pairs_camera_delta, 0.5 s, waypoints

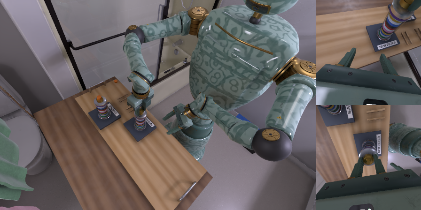R -82 26 702, -11 60 79, 67 -55 51, 30. L 48 102 754, -73 53 44, -22 -79 58, 71. Base. Camera 1597, 11 -59 -80

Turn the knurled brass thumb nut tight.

R: position x=+2 y=+0 z=-1 rotation rx=-6.6 ry=+36.5 rz=+47.3 grip=-7 | L: position x=-1 y=-1 z=-1 rotation rx=-0.1 ry=+0.2 rz=-0.3 | base forward=+0 left=+0 turn_left=+0.0
